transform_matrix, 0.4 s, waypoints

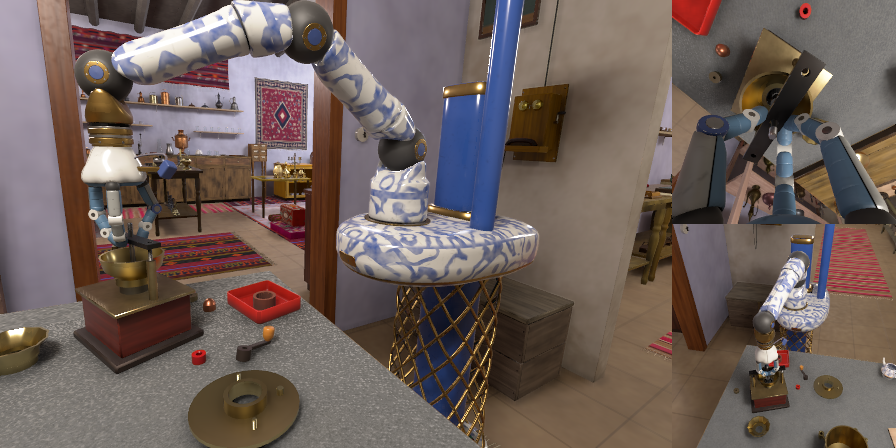R 637 -25 976, -1 1 -100, 93 37 0, 12, tips 0 -29 147, 6 4 145, -5 4 146. Base. Camera 641 644 1140, -52 -83 -22, -85 53 4
matrix: -0.373 0.928 -0.010 0.637 0.928 0.373 0.014 -0.025 0.017 -0.004 -1.000 0.976; gripper: 0.012; thumb: 0.000 -0.029 0.147; index: 0.006 0.004 0.145; middle: -0.005 0.004 0.146
base: 0.000 0.000 0.000

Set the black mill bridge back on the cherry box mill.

matrix: -0.373 0.928 -0.008 0.637 0.928 0.373 0.014 -0.025 0.016 -0.003 -1.000 0.974; gripper: 0.000; thumb: 0.000 -0.015 0.142; index: -0.008 -0.005 0.136; middle: 0.009 -0.005 0.136
